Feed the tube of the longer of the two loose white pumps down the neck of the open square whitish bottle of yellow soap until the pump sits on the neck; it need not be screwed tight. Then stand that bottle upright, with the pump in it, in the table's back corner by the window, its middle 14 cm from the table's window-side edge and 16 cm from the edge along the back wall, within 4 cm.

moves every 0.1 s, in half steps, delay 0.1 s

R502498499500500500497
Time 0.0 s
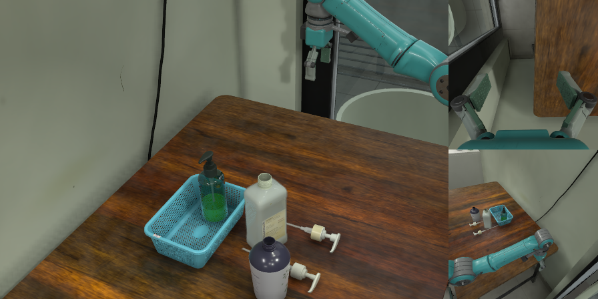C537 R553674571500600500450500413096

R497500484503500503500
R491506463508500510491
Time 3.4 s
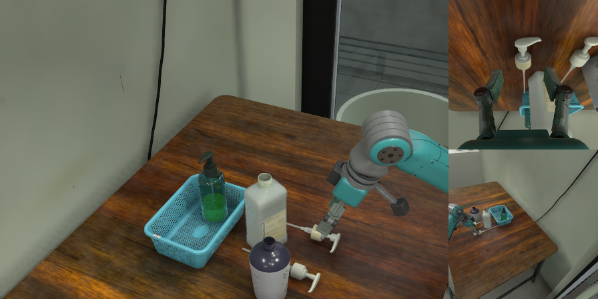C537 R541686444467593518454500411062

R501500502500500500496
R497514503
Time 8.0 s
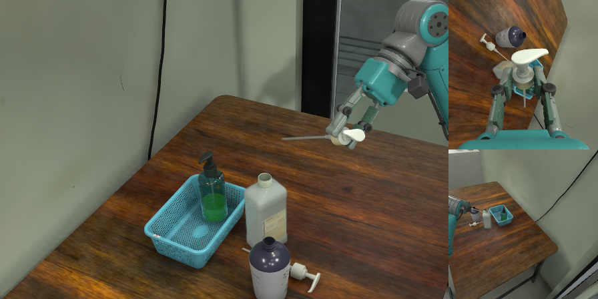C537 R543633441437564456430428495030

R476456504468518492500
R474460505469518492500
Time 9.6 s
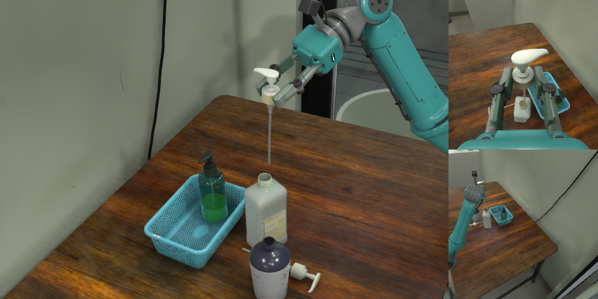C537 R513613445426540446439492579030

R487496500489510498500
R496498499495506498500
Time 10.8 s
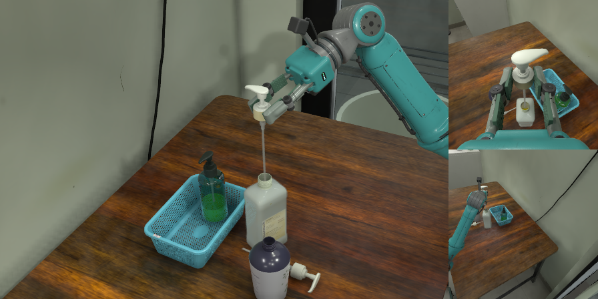C537 R510624446423538448444499583030

R503584501
R502578499
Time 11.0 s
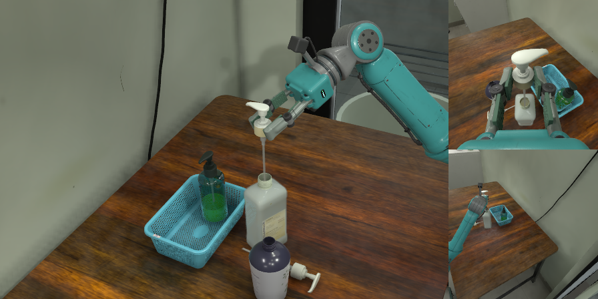C537 R510633446423538448444499583030

R502560499
R502540499
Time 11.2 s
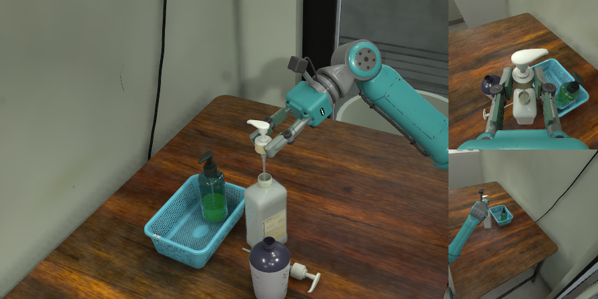C537 R510642446423537448444499583030

R503518501
hold
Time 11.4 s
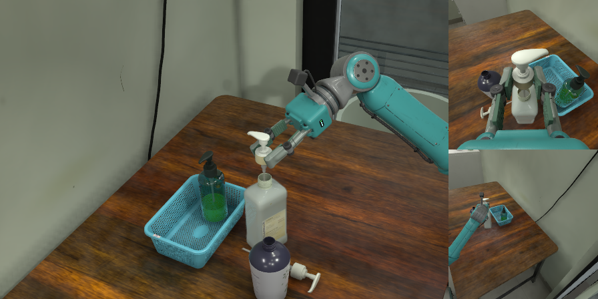C537 R510647446423537448444499583030

hold
hold
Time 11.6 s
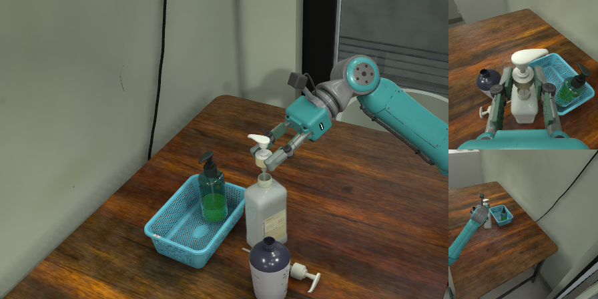C537 R510648446423537448444499583030

R504516499
R504534499
R501536497
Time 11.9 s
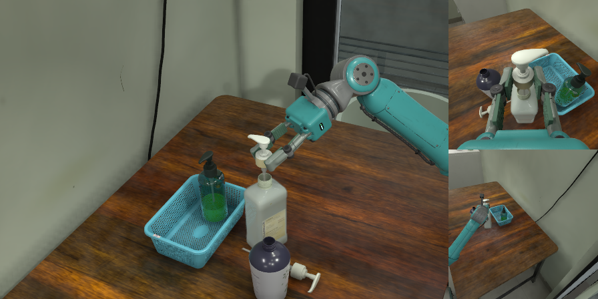C537 R510650446423538448444499583030

R502528499
R504522499
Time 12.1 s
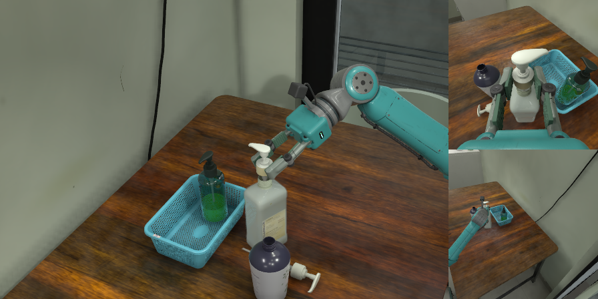C537 R510654446423537448444499583030

R502514499
R502506499
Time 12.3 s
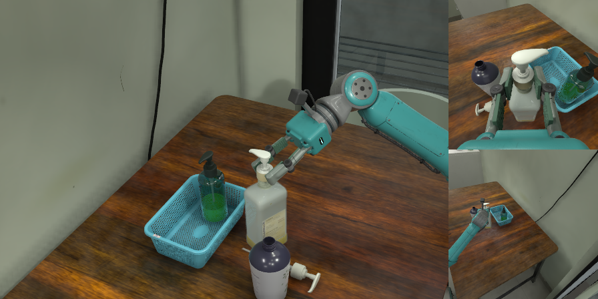C537 R510657446423538448444499583030

hold
hold
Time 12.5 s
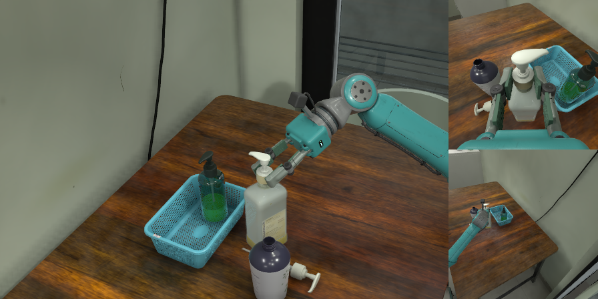C537 R510658446423537448444499583030

hold
R502502499
R502506499
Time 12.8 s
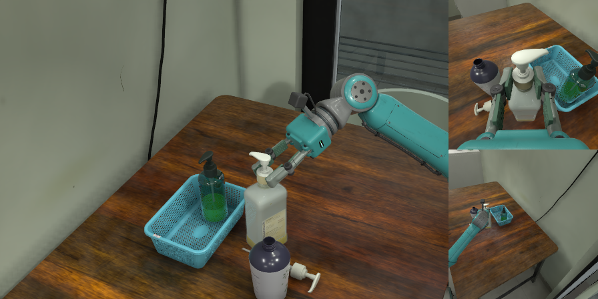C537 R510658446423538448444499583030

R502508499
R502506499500500500540
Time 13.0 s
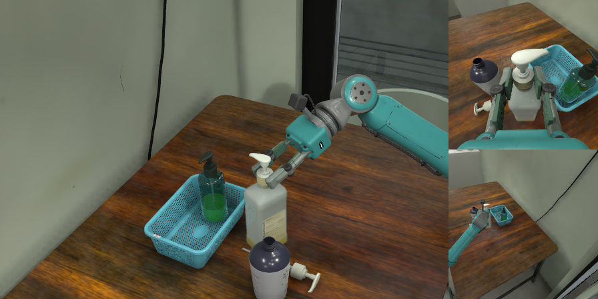C537 R510659446423538448444499583030

R502504499500500500540
R502500499500500500540
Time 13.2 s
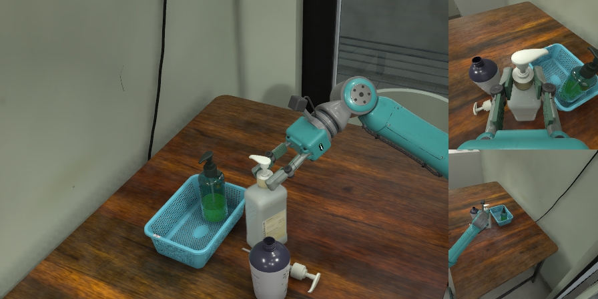C537 R510660446423538448444499583030

R502500499500500500540
R502500499500500500540
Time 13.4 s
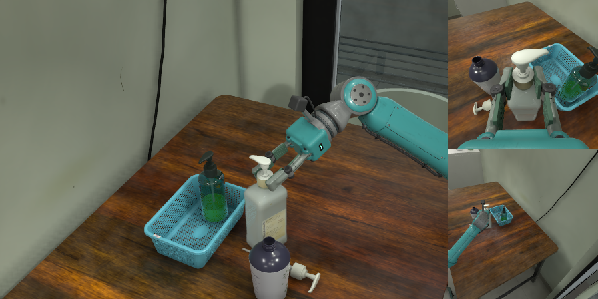C537 R510660446423537448444499583030

R502498499500500500540
R502498499500500500529
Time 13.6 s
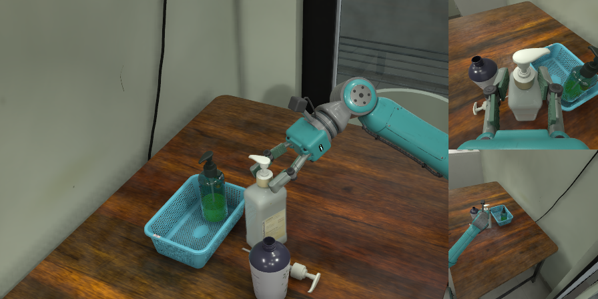C537 R510660446423538448444499583053

hold
hold
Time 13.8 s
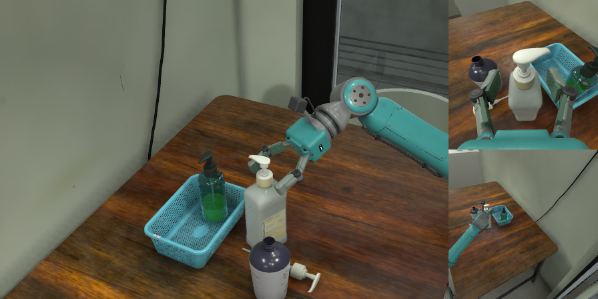C537 R510660446423538448444500583070

R503496501
R503500501
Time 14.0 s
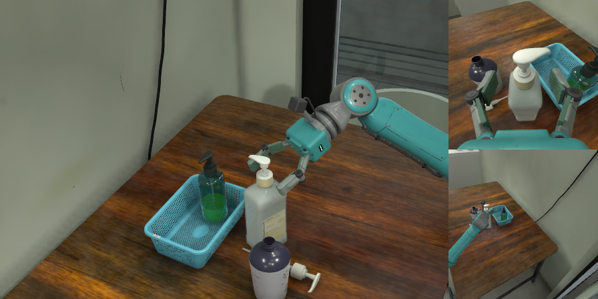C537 R510660446423538448444500583082

R499514498
R497534497
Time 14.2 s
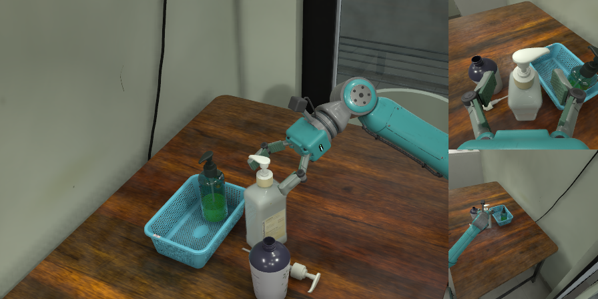C537 R510661446423538448444500583082

R494548496
R494554496
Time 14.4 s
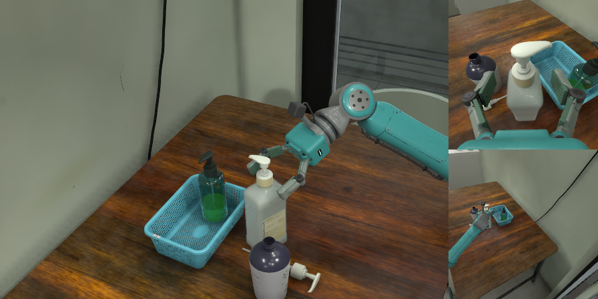C537 R510664446423538448444500583082

R497546497
R499532498
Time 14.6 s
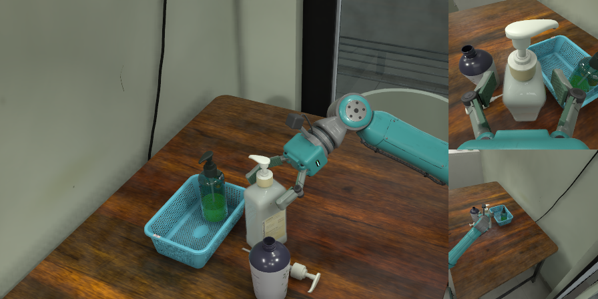C537 R509671445423538448444500583082

R499516498
hold
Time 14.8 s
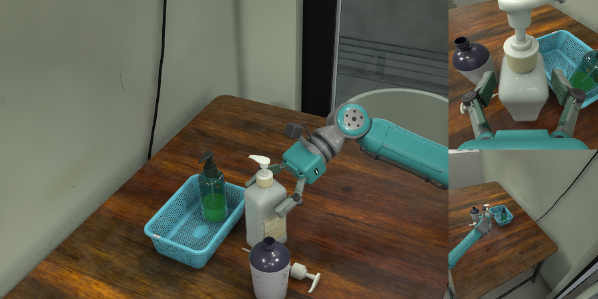C537 R509675445423538448444500583082

hold
hold
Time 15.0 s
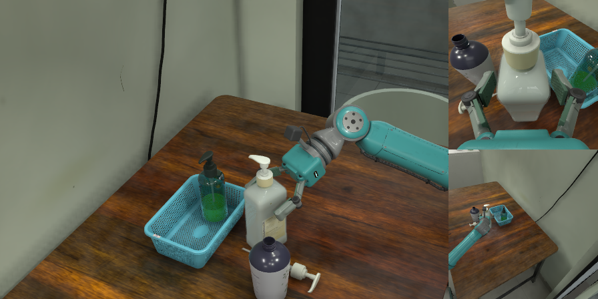C537 R508676445423537448444500583082

hold
hold
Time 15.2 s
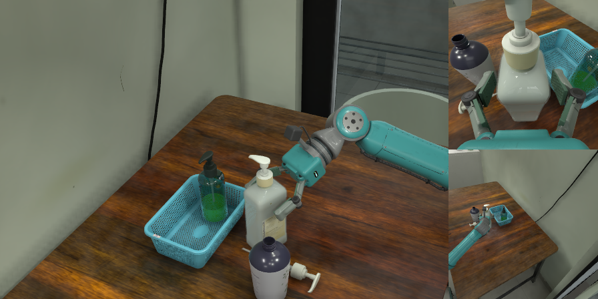C537 R508676445423538448444500583082

hold
hold
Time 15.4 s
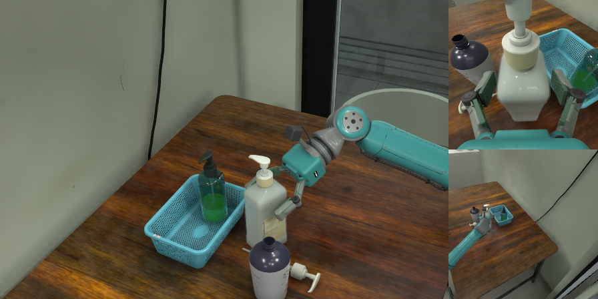C537 R508675445423538448444500583082

hold
hold
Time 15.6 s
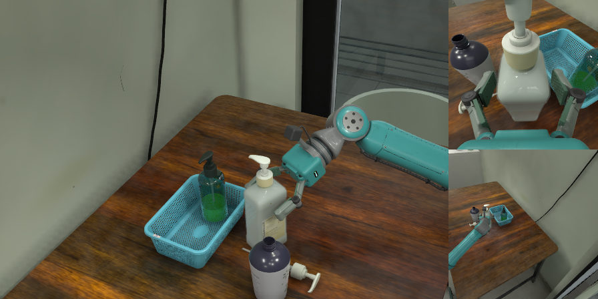C537 R508675445423538448444500583082

hold
hold
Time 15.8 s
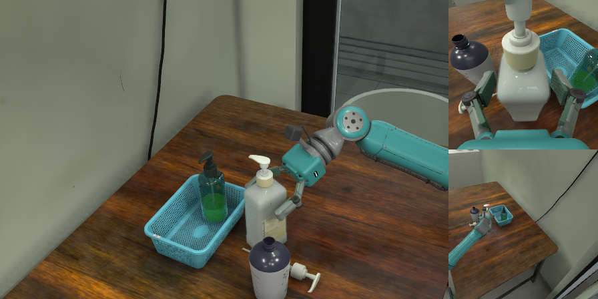C537 R508675445423538448444500583082

R502498499500500500467
hold
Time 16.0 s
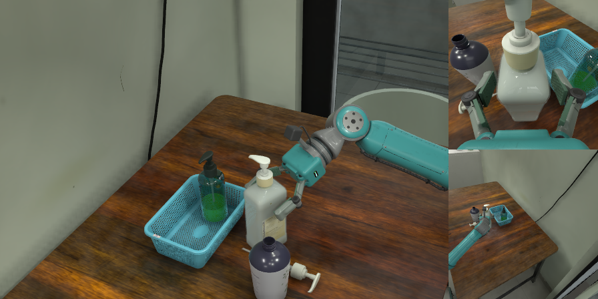C537 R508675445423538448444500583082

hold
hold
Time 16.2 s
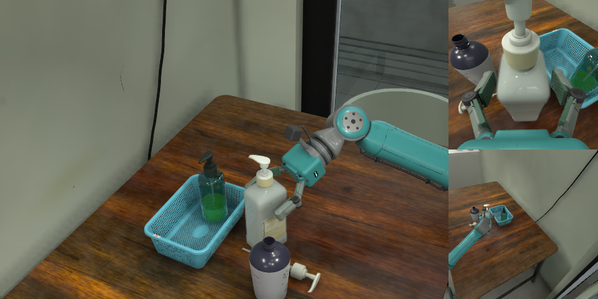C537 R508676445423538448444500583082

hold
hold
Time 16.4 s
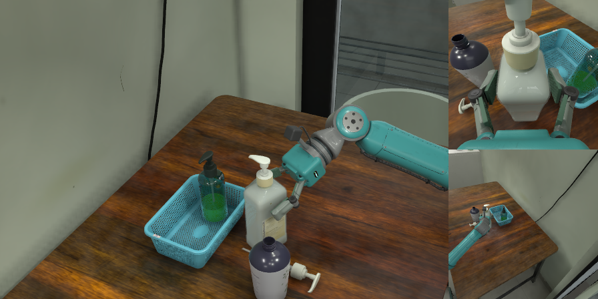C537 R508676445423538448444500583064

hold
hold
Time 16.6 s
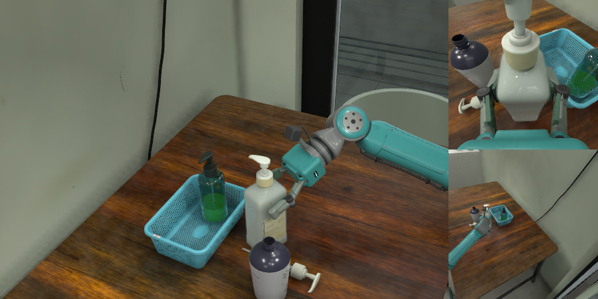C537 R508676445423538448444500583058

R502492499
R502478499
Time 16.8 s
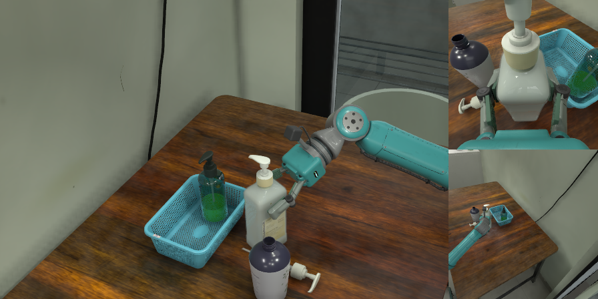C537 R508676445423538448444500583058

R502464499
R503460501
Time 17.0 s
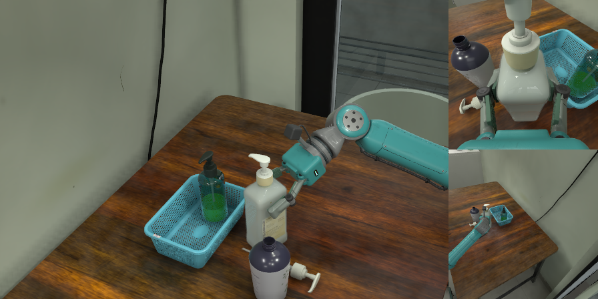C537 R508674445423538448444500583058

R503468501
R502482499
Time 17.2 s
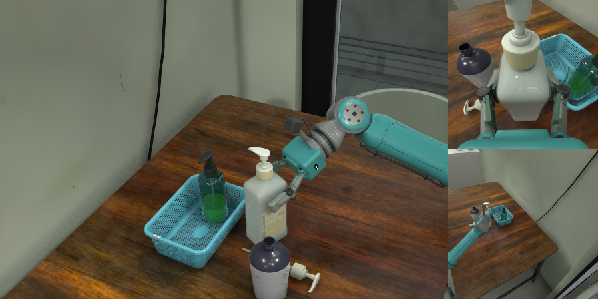C537 R509670445423538448444500583058

hold
hold
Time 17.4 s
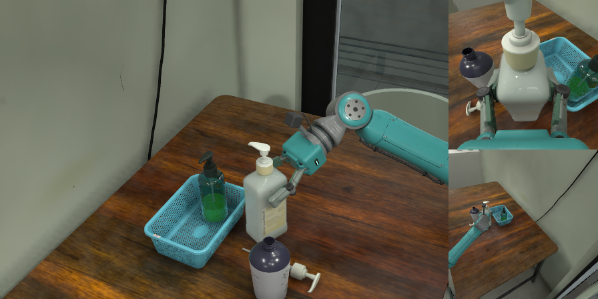C537 R509668445423538448444500583058

R516496516499504503500
R534496535501508502500
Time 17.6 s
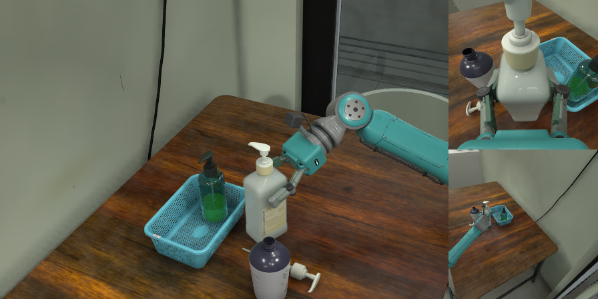C537 R509668445423538448444500583058

R544496559500514500500
R543498578500520500500
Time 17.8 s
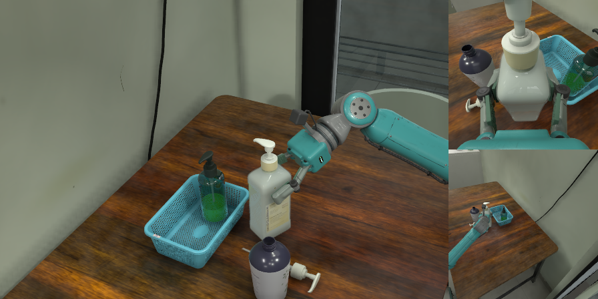C537 R512668449421537451446499584058

R535498592500524500500
R521496603500528500500
